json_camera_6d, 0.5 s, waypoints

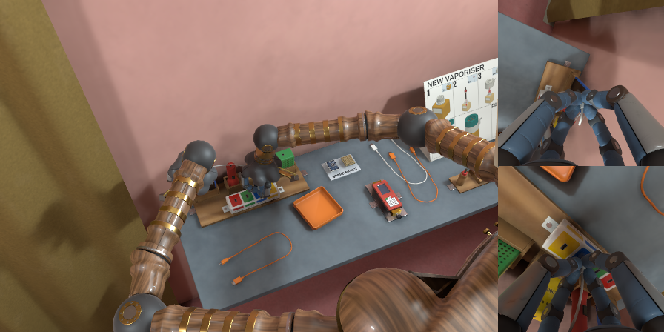R 33 73 1641, -7 55 83, -94 24 -24, 3, tips 0 -10 178, 16 -1 178, 1 12 179, -13 -1 179. L -179 51 1451, -20 26 94, -98 -7 -19, 7, tips 0 14 177, 8 0 177, 1 -13 177, -14 1 177. Base. Camera 1425, -6 -60 -80
{"right": {"position": [0.033, 0.073, 1.641], "rotation": [0.329, 0.803, -0.497, -0.941, 0.239, -0.238], "gripper": 0.003, "thumb": [0.000, -0.010, 0.178], "index": [0.016, -0.001, 0.178], "middle": [0.001, 0.012, 0.179], "ring": [-0.013, -0.001, 0.179]}, "left": {"position": [-0.179, 0.051, 1.451], "rotation": [-0.017, 0.963, -0.271, -0.979, -0.071, -0.191], "gripper": 0.007, "thumb": [0.000, 0.014, 0.177], "index": [0.008, 0.000, 0.177], "middle": [0.001, -0.013, 0.177], "ring": [-0.014, 0.001, 0.177]}, "base": [0.000, 0.000, 0.000]}

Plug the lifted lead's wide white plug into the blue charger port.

{"right": {"position": [0.033, 0.070, 1.636], "rotation": [0.330, 0.802, -0.498, -0.941, 0.241, -0.237], "gripper": 0.015, "thumb": [0.000, -0.018, 0.177], "index": [0.022, -0.001, 0.178], "middle": [0.000, 0.020, 0.178], "ring": [-0.020, 0.000, 0.179]}, "left": {"position": [-0.178, 0.047, 1.451], "rotation": [0.008, 0.961, -0.276, -0.983, -0.043, -0.181], "gripper": 0.000, "thumb": [0.000, -0.005, 0.166], "index": [-0.020, 0.000, 0.156], "middle": [0.000, 0.015, 0.158], "ring": [0.015, 0.000, 0.158]}, "base": [0.000, 0.000, 0.000]}
